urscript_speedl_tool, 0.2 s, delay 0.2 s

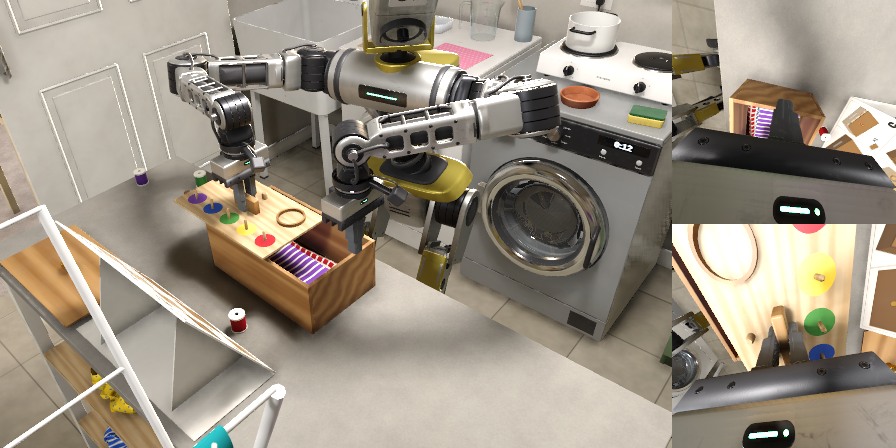R -218 690 1018, 0 100 0, -69 0 -72, 14. L 3 670 838, 0 100 0, -69 0 -72, 0. Base. Camera 852, -3 59 80, 100 5 0

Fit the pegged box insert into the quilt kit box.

speedl(in_tool([0.155, -0.042, -0.003, 0.00, 0.00, 0.00]), a=5) # right
rq_move(254) # right
speedl(in_tool([0.000, 0.000, 0.000, 0.00, 0.00, 0.00]), a=5) # left
rq_move(255) # left
set_base([0.000, 0.000, 0.00])
